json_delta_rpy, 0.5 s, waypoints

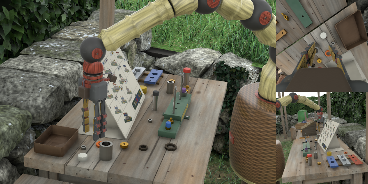R 765 261 105, -1 -1 -100, 66 -76 0, 52. Base. Camera 751 1636 804, -9 -92 -38, -100 8 5

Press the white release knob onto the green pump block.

{"arm": {"position": {"x": 31.1, "y": 18.2, "z": -51.2}, "rotation": {"roll": 0.0, "pitch": -0.9, "yaw": -1.7}}, "base": {"forward": 0.2, "left": -0.9, "turn_left": 0.0}}
